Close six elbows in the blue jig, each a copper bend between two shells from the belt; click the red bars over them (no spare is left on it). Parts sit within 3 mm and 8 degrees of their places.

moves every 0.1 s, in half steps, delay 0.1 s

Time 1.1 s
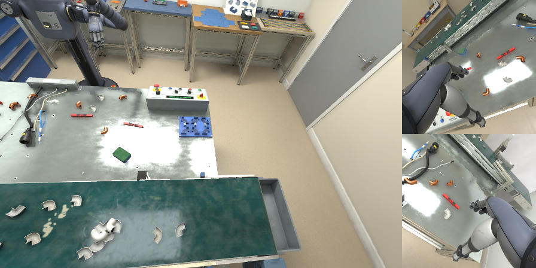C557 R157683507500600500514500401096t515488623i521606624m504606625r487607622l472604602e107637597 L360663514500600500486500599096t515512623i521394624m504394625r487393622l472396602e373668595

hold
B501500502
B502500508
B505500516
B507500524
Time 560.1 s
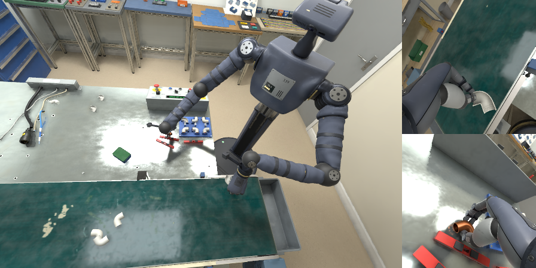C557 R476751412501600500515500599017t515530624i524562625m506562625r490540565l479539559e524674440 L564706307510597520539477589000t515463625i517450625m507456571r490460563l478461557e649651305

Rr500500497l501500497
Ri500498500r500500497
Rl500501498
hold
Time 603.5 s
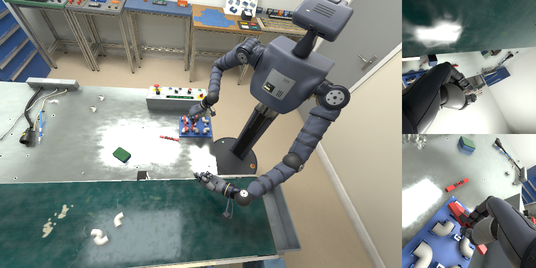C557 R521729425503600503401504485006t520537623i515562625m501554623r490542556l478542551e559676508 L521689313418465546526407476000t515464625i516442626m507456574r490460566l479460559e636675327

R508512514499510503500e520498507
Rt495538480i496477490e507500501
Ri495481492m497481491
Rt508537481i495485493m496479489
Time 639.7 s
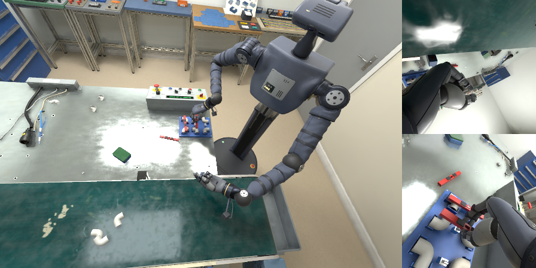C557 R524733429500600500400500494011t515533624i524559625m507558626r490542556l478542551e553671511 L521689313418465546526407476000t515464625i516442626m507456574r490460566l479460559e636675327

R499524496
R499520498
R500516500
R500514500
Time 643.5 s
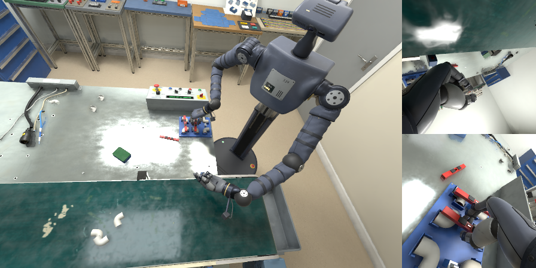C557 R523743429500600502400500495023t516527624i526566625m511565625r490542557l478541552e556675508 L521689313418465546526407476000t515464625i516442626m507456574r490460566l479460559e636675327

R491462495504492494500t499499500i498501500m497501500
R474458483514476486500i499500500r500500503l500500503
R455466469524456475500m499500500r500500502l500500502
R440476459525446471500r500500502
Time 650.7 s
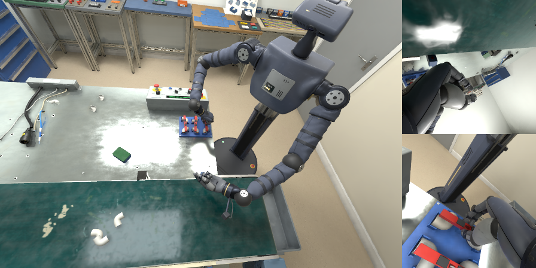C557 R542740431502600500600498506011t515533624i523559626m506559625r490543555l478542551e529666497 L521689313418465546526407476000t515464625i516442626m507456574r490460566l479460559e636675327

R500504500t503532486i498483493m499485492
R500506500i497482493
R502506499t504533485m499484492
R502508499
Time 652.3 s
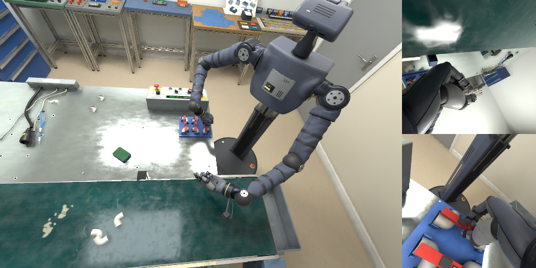C557 R543743431502600500600498507010t516533624i521558626m504557624r490543555l478542551e530668497 L521689313418465546526407476000t515464625i516442626m507456574r490460566l479460559e636675327

R500486500
hold
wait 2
R502494499t503526490i499486494m501488494 Lt500503500i499497500
R502498499t501509497i500495498m500496498 Lt500512500i499489500
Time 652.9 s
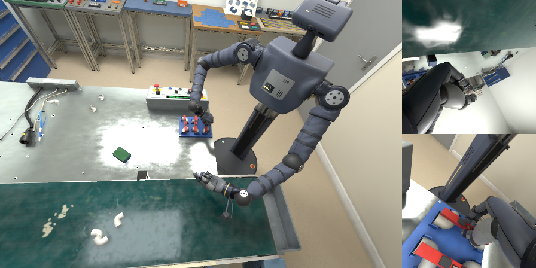C557 R542743431502600500600498506010t515533624i521559626m504558625r490543555l478542551e530667497 L521689313418465546526406476000t515464625i516442626m507456574r490460566l479460559e636675327

Rt500499500i500501500m499501500 Lt500516500i499484500
Rt500498500i500502500m499502500
R500498500t500498500i499503500m500503500
Rt500497500i499504500m500504500
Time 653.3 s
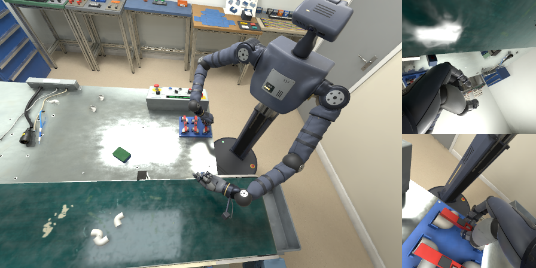C557 R543742431502600500600498506015t516531625i521560626m504560625r490543555l478542551e530667497 L521689313418465546526407476021t515478625i515427626m507456574r490460566l479460559e636675327

Rt499492499i500509499m501509500r500498504l500498504
R500496500t499498499i502504499m501504500l500499503
R500474500500504500500t500492500i502510500m501510501r500498507l501498505
R497446497500508500500t500489500i502512500m501512500r500500504l501500503
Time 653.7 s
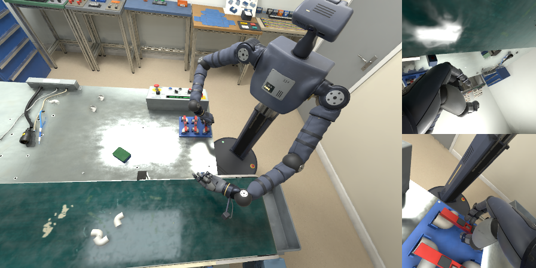C557 R542742430502600500600498506027t515525624i521567625m505567625r490542559l478540554e530667497 L521689313418465546526407476024t515480625i515426626m507456574r490460566l479460559e636675327

R487414488501522502500m501511500r500500504l500500503
R478388479501536502500t500494500l500500502
R472376473500542500500r500500502
R465378467500544500500l501500501
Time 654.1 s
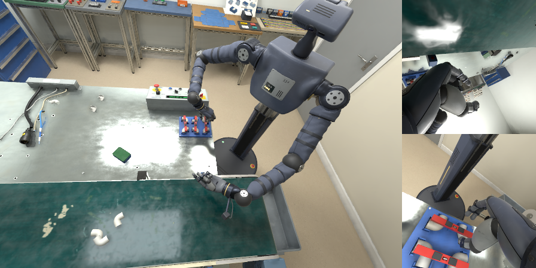C557 R540724428501600500599499490049t515515624i523579625m506579625r490541564l478540558e526658501 L521689313418465546526407476024t515480625i515426626m507456574r490460566l479460559e636675327

R452400455500544500500r500499501l501500501
R437430441500544500500r500499501
R431480435500540500500l500499501
R432522439501534502500
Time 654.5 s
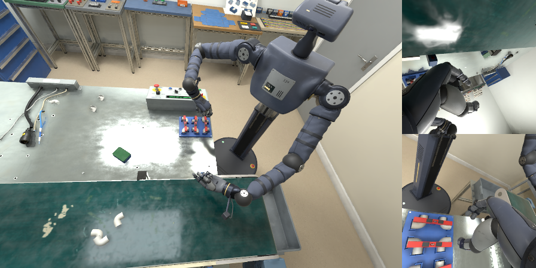C557 R529702418500600500591500458050t515514624i523579625m506579625r490540565l479540559e521651502 L521689313418465546526407476024t515480625i515426626m507456574r490460566l479460559e636675327

R452530457501524502500
R472522474500514500500
R489512489
R499504498
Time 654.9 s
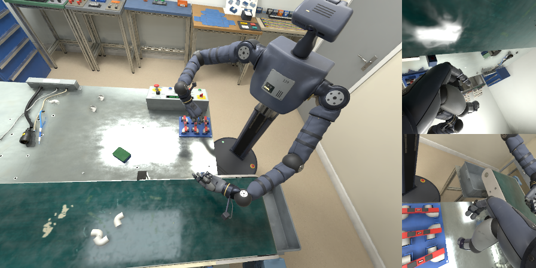C557 R518706408501600501581500441051t515514624i523579625m506579625r490540566l479539560e520658494 L521689313418465546526407476024t515480625i515426626m507456574r490460566l479460559e636675327

hold
hold
hold
hold
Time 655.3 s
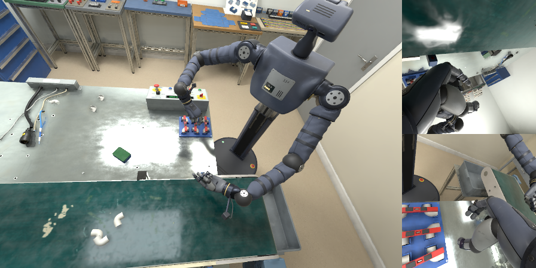C557 R518707408500600501581500441051t515514624i523579625m506579625r490540566l479539560e520659493 L521689313418465546526407476024t515480625i515426626m507456574r490460566l479460559e636675327

hold
R500500500
hold
hold
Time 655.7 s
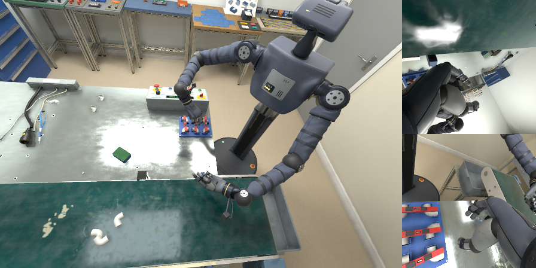C557 R518707408500600501581500441051t515514624i523579625m506579625r490540566l479539560e520659493 L521689313418465546526407476024t515480625i515426626m507456574r490460566l479460559e636675327

done
